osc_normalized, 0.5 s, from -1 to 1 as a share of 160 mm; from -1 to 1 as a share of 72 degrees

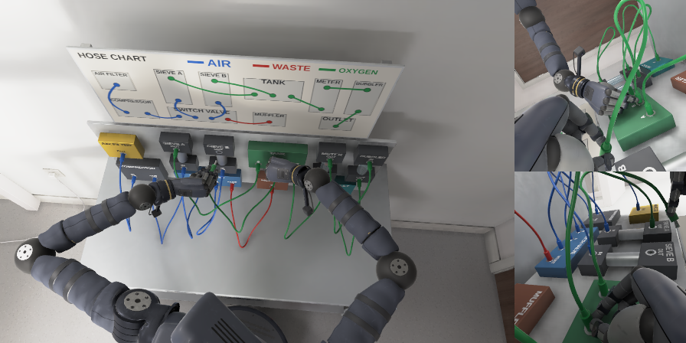R 634 47 298, 60 21 -77, -33 94 0, 0, tips 15 44 122, 16 55 125, 7 44 69, -10 41 61, -21 40 56. L 518 221 392, 95 -15 -27, 16 99 0, 1, tips 16 -36 124, 17 -58 125, 7 -45 63, -10 -43 56, -22 -42 51. Base. Camera 106 -77 1442, 39 14 -91, 33 -94 -1

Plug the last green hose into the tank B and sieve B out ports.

[0.000, 0.000, 0.000, 0.000, 0.000, 0.000, 0.65, -0.008, -0.106, 0.014, -0.014, 0.100, 0.014, 0.000, 0.003, 0.024, 0.001, 0.001, 0.023, -0.001, 0.000, 0.013, 0.000, 0.000, 0.000, 0.000, 0.000, 0.000, 1.00, 0.000, 0.000, 0.000, 0.000, 0.000, 0.000, 0.000, 0.000, 0.000, 0.000, 0.000, 0.000, 0.000, 0.000, 0.000, 0.000, 0.000, 0.000]
